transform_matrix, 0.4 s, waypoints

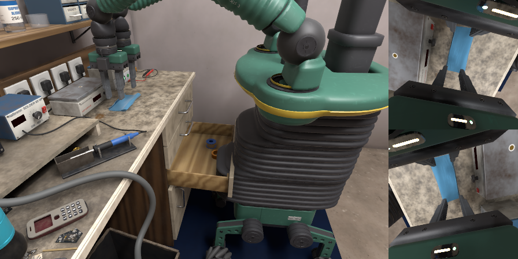R 611 4 399, 2 0 -100, 100 -5 2, 35. L 615 114 398, 2 0 -100, -100 5 -2, 35. Base. Camera 244 833 713, 12 -85 -52, -99 -12 -2
right matrix: 0.050 0.998 0.025 0.611 0.999 -0.050 -0.001 0.004 0.000 0.025 -1.000 0.399; gripper: 0.035
left matrix: -0.054 -0.998 0.024 0.615 -0.999 0.054 0.000 0.114 -0.001 -0.024 -1.000 0.398; gripper: 0.035
base: 0.000 0.000 0.000

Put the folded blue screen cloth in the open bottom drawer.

right matrix: 0.049 0.999 0.021 0.580 0.999 -0.049 -0.002 0.006 -0.001 0.022 -1.000 0.409
left matrix: -0.053 -0.998 0.019 0.585 -0.999 0.053 0.002 0.115 -0.003 -0.018 -1.000 0.409
